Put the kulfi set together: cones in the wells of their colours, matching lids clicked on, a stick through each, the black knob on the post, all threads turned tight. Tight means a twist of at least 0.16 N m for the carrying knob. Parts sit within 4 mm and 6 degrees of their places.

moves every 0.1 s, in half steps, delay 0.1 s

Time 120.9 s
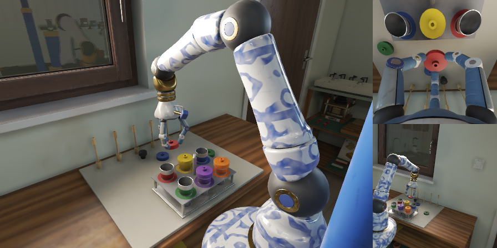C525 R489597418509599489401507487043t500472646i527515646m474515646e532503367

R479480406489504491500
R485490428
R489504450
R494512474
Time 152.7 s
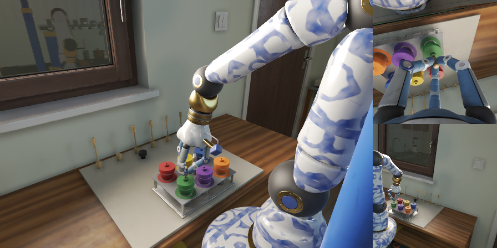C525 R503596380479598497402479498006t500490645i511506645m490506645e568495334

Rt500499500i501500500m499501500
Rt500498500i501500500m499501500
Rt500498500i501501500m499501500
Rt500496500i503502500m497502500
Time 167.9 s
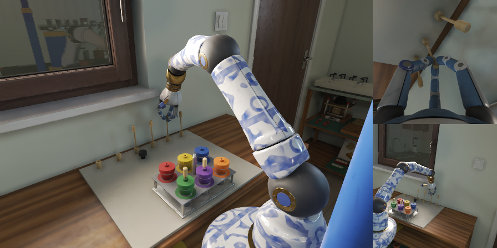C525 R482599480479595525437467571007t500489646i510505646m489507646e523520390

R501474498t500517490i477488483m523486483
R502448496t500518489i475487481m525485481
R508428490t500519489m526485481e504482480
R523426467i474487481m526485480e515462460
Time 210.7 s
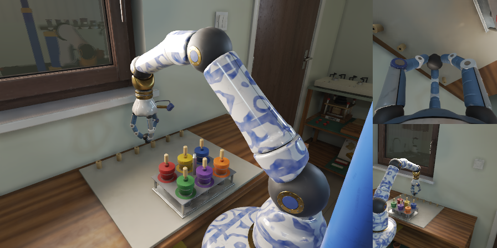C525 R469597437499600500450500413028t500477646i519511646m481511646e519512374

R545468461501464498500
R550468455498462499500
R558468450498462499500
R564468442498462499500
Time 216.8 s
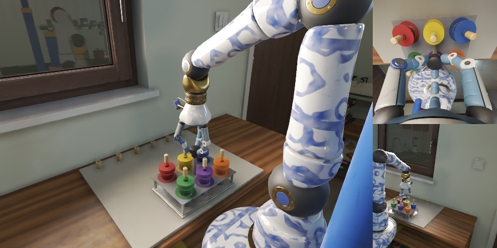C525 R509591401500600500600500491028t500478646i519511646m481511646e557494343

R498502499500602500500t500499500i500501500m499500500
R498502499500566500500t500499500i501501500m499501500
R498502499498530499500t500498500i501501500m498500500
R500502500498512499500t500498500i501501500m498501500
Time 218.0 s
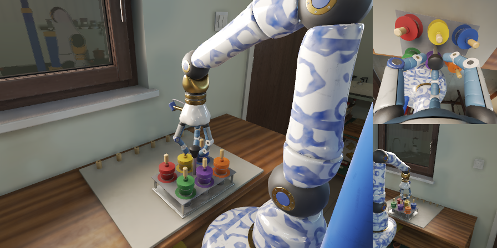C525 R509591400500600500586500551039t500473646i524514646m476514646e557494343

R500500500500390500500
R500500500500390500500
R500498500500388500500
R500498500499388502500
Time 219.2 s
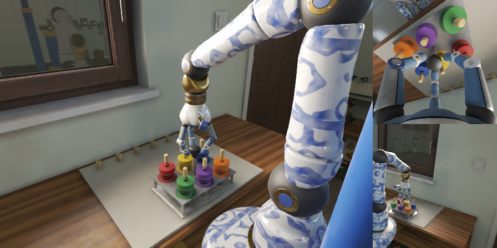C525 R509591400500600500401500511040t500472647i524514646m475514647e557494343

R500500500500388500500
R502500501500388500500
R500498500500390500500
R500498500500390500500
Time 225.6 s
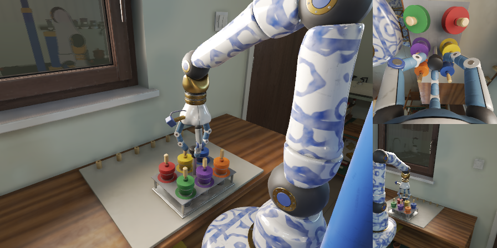C525 R509591400500600500460500592041t500472647i525514647m475514647e557494343

R500500500500390500500
R500500500500390500500
R500500500500388500500
R500500500500388500500
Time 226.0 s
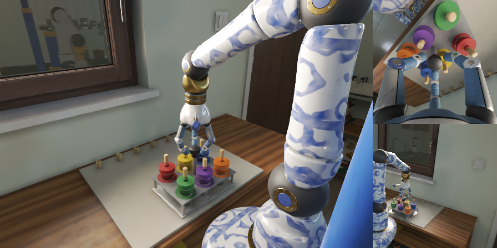C525 R509591400500600500405500532041t500472647i525514647m475514647e557494343

R500500500500388500500
R500500500500390500500
R500500500500390500500
R500498500500388500500
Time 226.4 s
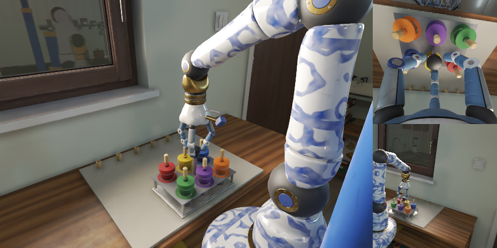C525 R509591400500600500412500452041t500472647i525514647m475514647e557494344

R500498500500388500500
R500500500499388502500t500503500i497498500m503499500
R500500500499388502500t500506500i496497500m504498500
R500500500502390501500i495497500m504498500
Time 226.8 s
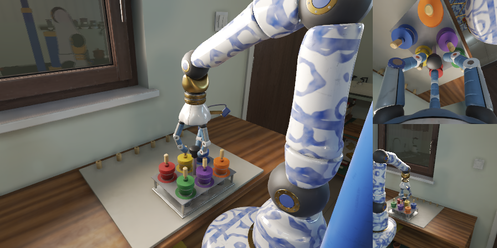C525 R509591400500600499477499403036t500474647i523513647m477513647e557494344

R500500500502390501500t500501499i499499499m501499499
R500500500500396500500t500506497i493496497m507496497
R500500500500434500500t500511495i488493494m512493494
R500498500500476500500t500516493i481489490m518490491
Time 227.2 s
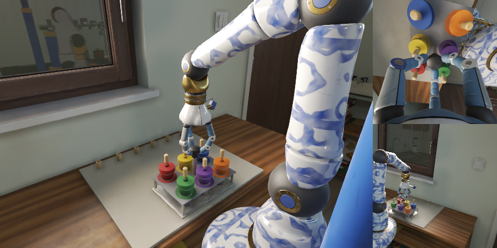C525 R509591400500600500544500410029t500477646i520512646m481511645e557494344

Rt500518492i478486487m520489489
Rt500514494i483489491m516492492
R500498500500508500500t500513494i484489491m515492492
R500498500500546500500t500512495i485489492m514493493
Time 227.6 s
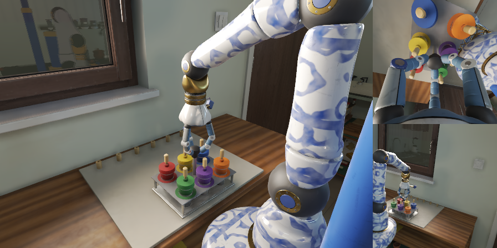C525 R509591400500600500543500410028t500477646i519512646m482510645e557494344

R500498500500586500500
R500498500500606500500t500513494i484489491
R501498498500610500500t500515493i482488489m517491491
R501498498500610500500t500517492i480487488m519489489
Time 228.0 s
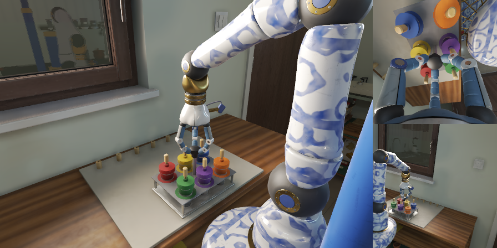C525 R509591400500600500474500404028t500477646i519511646m482511645e557494343

R501498498500612500500i479487487
R501498498498612499500m520489488
R501498498498610499500t500518492
R501498498498610499500
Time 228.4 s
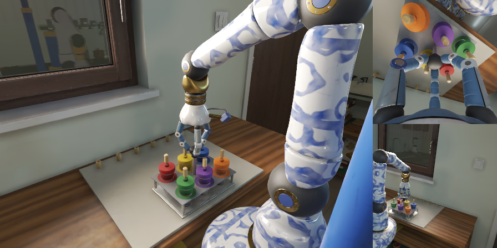C525 R509591401500600500411500454027t500477646i519511645m482510645e557494344

R501498498500610500500
R501498498500610500500
R500498496500612500500
R500498496498612499500
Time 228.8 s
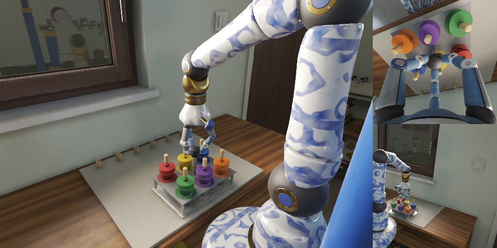C525 R509591401500600500406500534027t500478646i519511645m482510645e557494343

R499498497498610499500t500517492i481486488m520489489
R499498497500610500500
R499498497500610500500
R499498497500610500500
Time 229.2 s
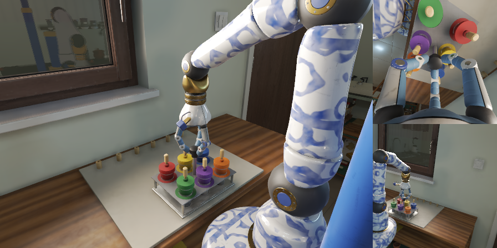C525 R509591401500600500461500592027t500478646i519511645m482511645e557494343

R499498497500612500500t500515493m519489489
R497498496500612500500
R497498496500610500500
R499498497500610500500
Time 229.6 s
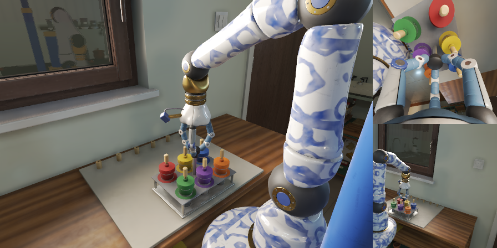C525 R509591401500600500541500591027t500478646i519511645m482511645e557494343

R498498499500610500500
R498498499500610500500
R498498499500610500500
R498498499500610500500
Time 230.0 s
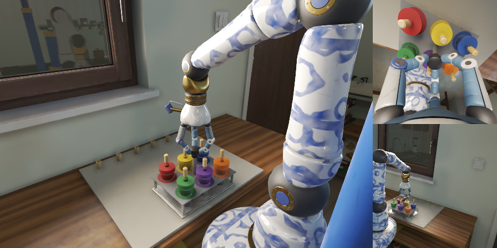C525 R509591400500600500595500532027t500478646i519511645m482511645e556494343

R498498499500610500500t500512495i485489492m515491492
R498498499500610500500t500504499i495496498m505497498
R498498499501604498500t500499500i500501500m499500500
R500498500501568498500t500499500i500501500m499500500
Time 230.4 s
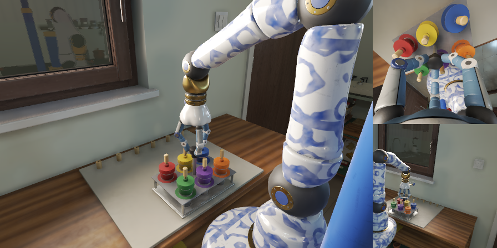C525 R509591400500600500589500454030t500477646i521512646m482512645e556494343

R500500500500530500500t500498500i501501500m498501500
R500500500500510500500t500498500m498501500
R500500500500498500500i501501499
R500500500500458500500
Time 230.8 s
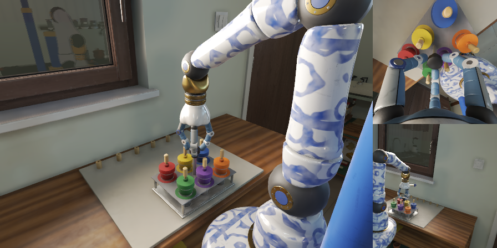C525 R509591400500600500582500443034t500474646i522513646m479513645e556494343

R500500500500414500500
R500500500500392500500t500499499i501501500m499500500
R500498500499390502500t500498500i501501501m497501501
R500498500499390502500i502501501
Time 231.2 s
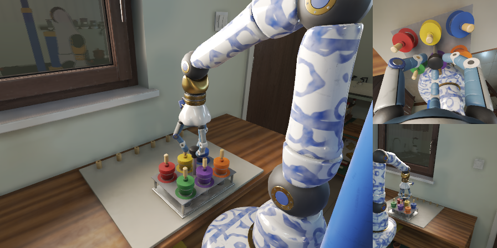C525 R509591400500600500599500511036t500473646i523513646m478513645e556494343

R500500500500388500500m497501501
R500500500500388500500
R500500500500388500500t500499500
R502500501500388500500
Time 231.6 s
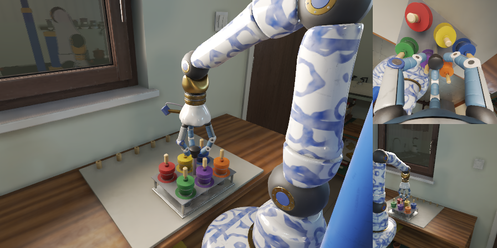C525 R509591400500600500559500581040t500472646i524514646m476514646e557494343

R500500500500388500500
R500500500500390500500
R500500500500390500500
R500498500499388502500
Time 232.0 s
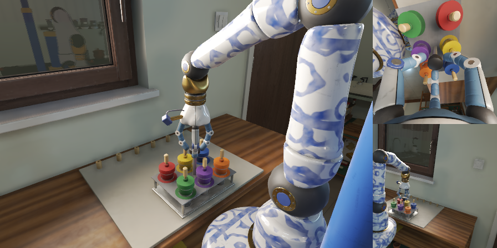C525 R509591400500600500480500598040t500471646i524514646m476514646e557494343

R500498500499388502500
R500500500500390500500
R500500500500390500500
R500500500500388500500
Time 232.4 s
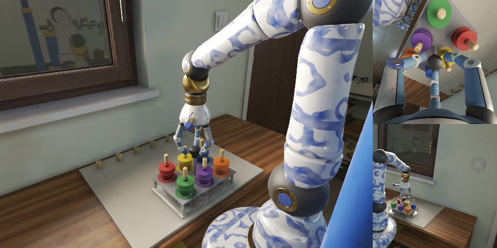C525 R509591400500600500414500551040t500471646i524514646m476514646e557494343

R500500500500388500500
R500500500500388500500
R500500500500388500500
R500500500500390500500
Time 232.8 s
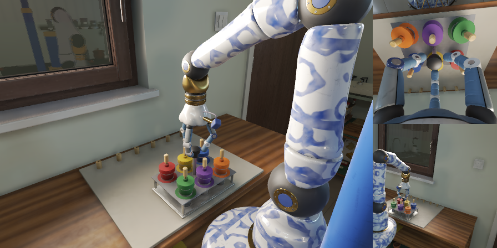C525 R509591400500600500404500471040t500471646i524514646m476514646e557494343

R500500500500390500500
R500498500500388500500
R500498500502388501500t500502500i498499500m502499500
R500500500501390503500t500504500i496498500m504498500
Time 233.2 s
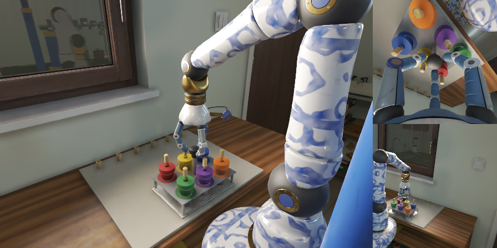C525 R509591400500600500457500410040t500472646i524514646m476514646e557494344

R500500500500388500500
R500500500500388500500t500504500i496498500m504498500
R500500500500396500500t500503499i496498499m504498499
R500500500500436500500t500513495i483490492m516490492
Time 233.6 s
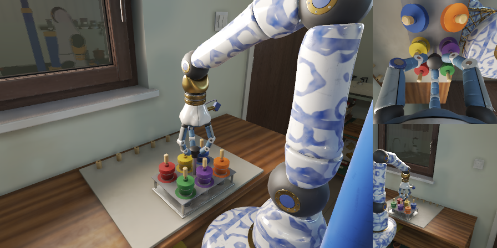C525 R509591400500600500536500407031t500475646i520513646m480512646e557494344

R500500500500476500500t500523488i473483482m527484482
Rt500522489m526486483
R500498500t500515493i482487489m518491490
R500498500500508500500t500512495i485489491m516493492
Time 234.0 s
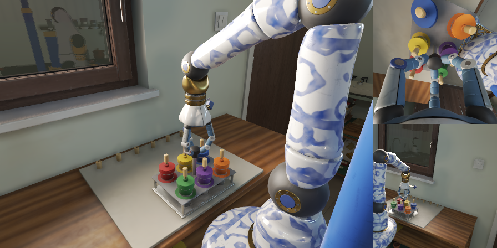C525 R509591400500600500545500411027t500477645i518512646m482510645e557494344

R500498500500546500500
R500498500500586500500
R500498500500606500500t500514494i482488490m516491491
R500498500500610500500t500516493i480487488m519490489
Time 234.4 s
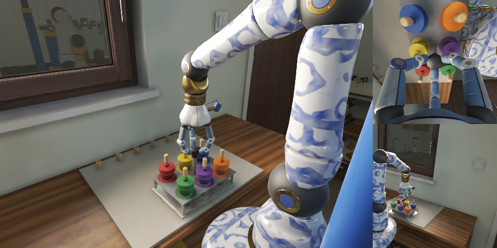C525 R509591400500600500494500400028t500477646i519511646m482510645e557494344

R503498499500612500500t500518491i478486486m521488487
R503498499500612500500t500519491i477485485m522488487
R501498498498610499500i477485486
R501498498498610499500
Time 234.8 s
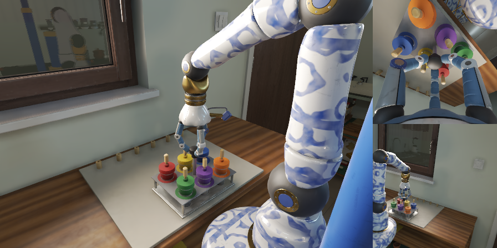C525 R509591401500600500423500437027t500477646i519511645m482510645e557494344

R501498498498610499500
R502498496500610500500
R502498496500612500500
R502498496498610499500
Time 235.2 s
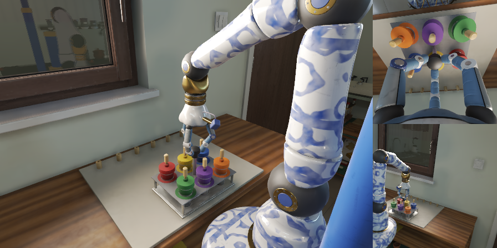C525 R509591401500600501401500514027t500477645i519512645m482510645e557494343

R500498496498610499500
R500498496500610500500
R500498496500610500500t500517491i479484486
R499498497500610500500
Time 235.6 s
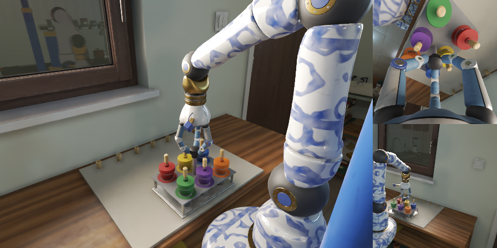C525 R509591401500600500443500582027t500478645i519512645m482511645e557494343

R499498497500612500500
R497498496500610500500
R497498496500610500500t500519491i477483485m524487486
R497498496500610500500i476483484m524487485
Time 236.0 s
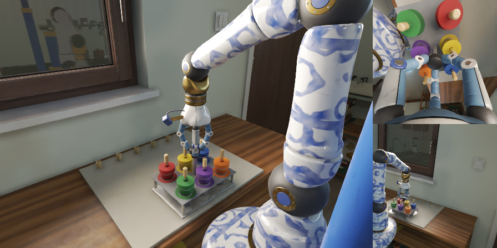C525 R509591401500600501521499598027t500478645i519512645m482511645e557494343

R497498496499610502500
R496498498499610502500
R496498498500612500500
R498498499500610500500
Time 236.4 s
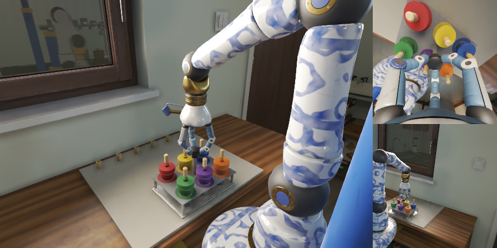C525 R509592400500600500586500551027t500478645i519512645m483511645e556494343

R498498499500610500500
R498498499500610500500t500514494i481487489m518490490
R497498501500610500500t500505498i493495497m506496497
R497498501500604500500t500499500i500501500m499500500
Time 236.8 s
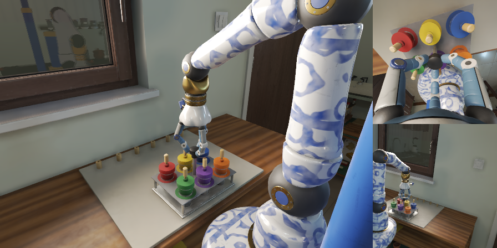C525 R509592400500600500596500472028t500477645i520512646m482511645e556494343

R498498499500568500500t500499500i501501500m499501500
R500498500500530500500t500498500i501501500m499501500
R500500500500512500500t500498500i501501500m498501500
R500500500500498500500
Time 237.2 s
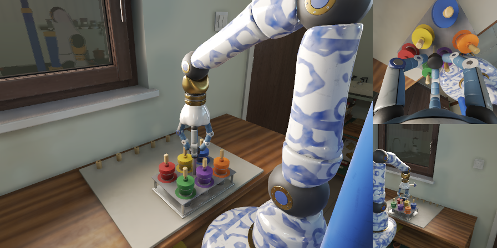C525 R509591400500600500581500442033t500475646i522513646m480513646e556494343

R500500500500456500500
R500500500500414500500t500501500
R500500500500392500500t500500499i501500500m498501500
R500498500500388500500t500499500m497501500
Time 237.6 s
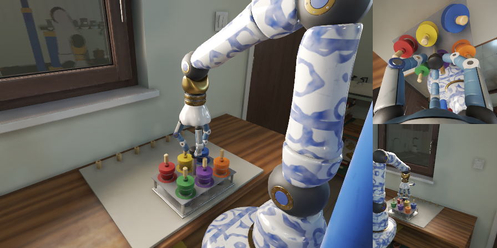C525 R509591400500600500600500491035t500475645i522514646m479513646e556494343

R502498501500390500500t500498501i502500500m497501501
R502500501499390502500t500498501
R500500500499388502500
R500500500500388500500t500499500m499500500
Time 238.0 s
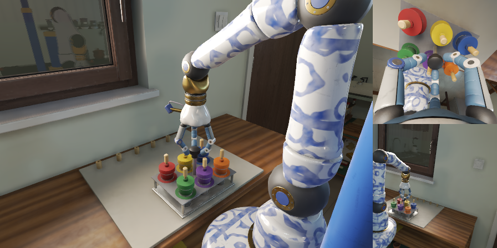C525 R509591400500600500574500567039t500473646i524514646m476514646e557494343

R500500500500390500500m499500500
R500500500500390500500
R500500500500388500500
R500500500500388500500
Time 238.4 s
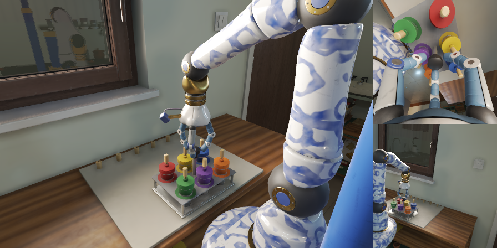C525 R509591400500600500500500600040t500472646i524514646m475514646e557494343

R500500500500388500500
R500498500499390502500
R500498500499390502500
R500500500500388500500
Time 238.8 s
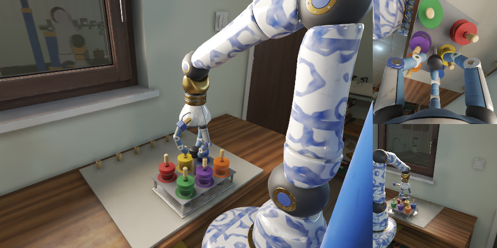C525 R509591400499600500427500568040t500472646i524514646m475514646e557494343

R500500500500388500500
R500500500500390500500
R500500500500390500500
R500500500500388500500
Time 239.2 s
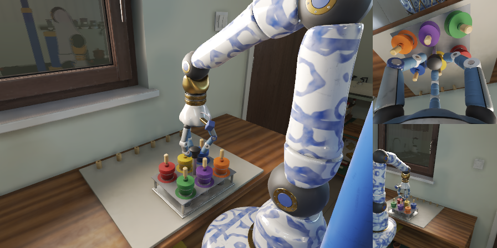C525 R509591400500600500400500492040t500472646i524514646m475514646e557494344

R500500500500388500500
R500500500500388500500
R500500500500388500500
R500498500502390501500t500502500i498499500m502499500
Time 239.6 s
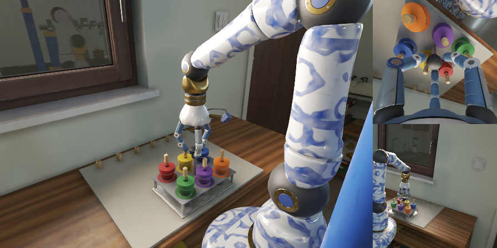C525 R509591400500600500440500420040t500472646i524514646m475514646e557494344

R500498500501390503500t500504500i496498500m504498500
R500500500500388500500
R500500500500388500500t500504500i496498500m504498500
R500500500500396500500t500502499i496498498m504497498
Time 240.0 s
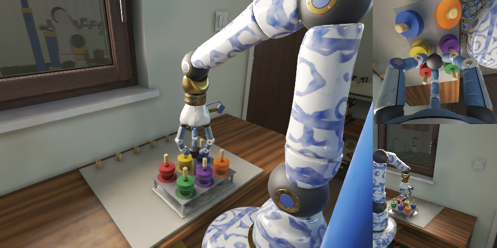C525 R509591400500600500518500402033t500475646i521512646m479512646e557494344

R500500500500434500500t500513494i483490491m517490491
R500500500t500523488i473483482m527484482
Rm526486483
Rt500516493i480487488m520490489
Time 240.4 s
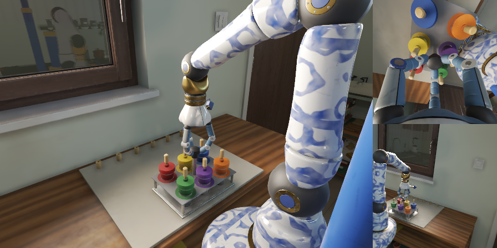C525 R509592400500600500545500411027t500477645i518512645m482510645e557494344

R500498500500508500500t500517493i480486488m521490489
R500498500500544500500t500517492i479485487m521489488
R500498500500584500500
R500498500500604500500t500519490i476485485m523488486
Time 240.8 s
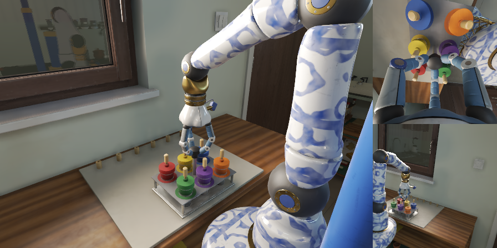C525 R509592400500600500515500401027t500477645i519511645m482510645e557494344

R500498500500610500500t500522489i473483482m526486483
R500498500500610500500t500525487i471482479m529485480
R501498498500608500500t500526485i469481477m530484478
R501498498500608500500t500526486
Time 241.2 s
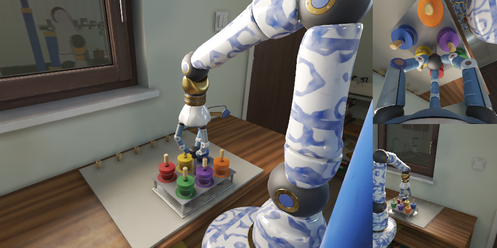C525 R509592401500600500439500421027t500478645i519511645m482510645e557494344

R501498498498610499500m530484479
R501498498498610499500
R501498498500608500500
R501498498500608500500
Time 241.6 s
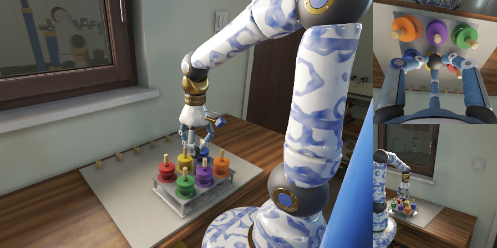C525 R509592401500600500401500490027t500478645i518511645m482510645e557494344

R501498498500604500500t500525486i470480478
R499498497500586500500
R500498496500566500500
R500498496498556499500
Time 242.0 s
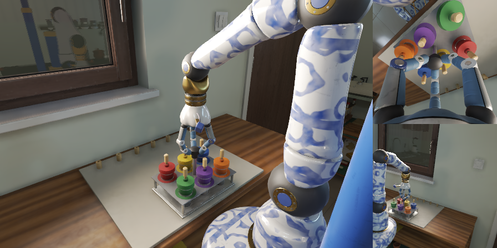C525 R509592401500600501415500552027t500478645i519511645m483511645e557494343

R499498497498554499500
R499498497500554500500
R498498495500550500500i467483477m527481479
R498498495500538500500i466484477m526479480
